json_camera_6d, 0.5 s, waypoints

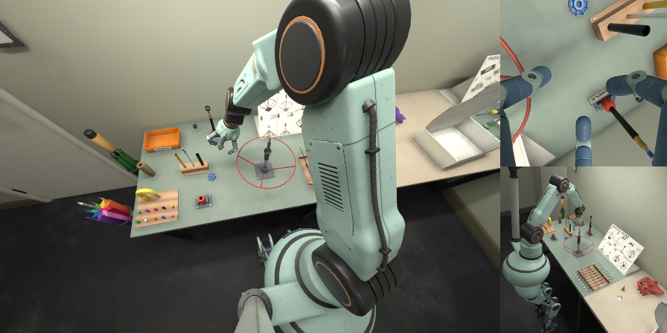R -117 -98 721, -33 39 86, -65 -75 9, 59, tips 0 -46 146, 29 17 135, -29 16 135. Base. Camera 774, 0 -46 -89
{"arm": {"position": [-0.117, -0.098, 0.721], "rotation": [-0.683, 0.529, -0.504, -0.651, -0.753, 0.091], "gripper": 0.059, "thumb": [0.000, -0.046, 0.146], "index": [0.029, 0.017, 0.135], "middle": [-0.029, 0.016, 0.135]}, "base": [0.000, 0.000, 0.000]}

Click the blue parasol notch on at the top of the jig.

{"arm": {"position": [-0.190, 0.004, 0.773], "rotation": [-0.719, 0.593, -0.363, -0.693, -0.654, 0.303], "gripper": 0.039, "thumb": [0.000, -0.032, 0.139], "index": [0.023, 0.013, 0.131], "middle": [-0.024, 0.014, 0.131]}, "base": [0.000, 0.000, 0.000]}
